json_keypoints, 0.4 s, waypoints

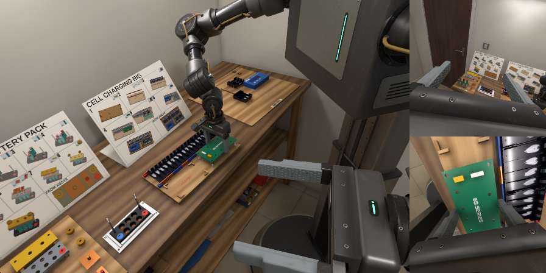R 365 -217 56, 0 0 -100, 60 -80 0, 82. L 433 400 505, 85 -52 -7, -52 -85 -5, 110. Base. Camera 504 573 759, -9 -77 -63, -97 20 -10
{"right": {"points": [364.7, -217.0, 176.1, 333.6, -176.1, 56.2, 395.4, -257.5, 56.0]}, "left": {"points": [330.8, 461.9, 513.2, 399.0, 344.2, 501.4, 467.0, 454.8, 508.2]}, "base": [0.0, 0.0, 0.000]}

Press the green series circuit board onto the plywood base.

{"right": {"points": [365.5, -215.3, 166.7, 337.3, -179.0, 46.6, 392.7, -253.3, 46.9]}, "left": {"points": [330.7, 461.6, 513.3, 398.9, 343.9, 501.5, 466.9, 454.5, 508.3]}}
